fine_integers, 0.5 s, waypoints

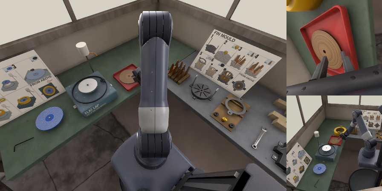R 499 -248 40, 65 0 -76, -76 0 -65, 36. Base. Camera -5 105 714, 43 -37 -82, -65 -76 0
49873,-24819,4039,-18151,18050,-6690,3581,0,0,0

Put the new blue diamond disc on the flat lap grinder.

47302,-19935,8594,-17401,17181,-7567,5193,-2,10,-5
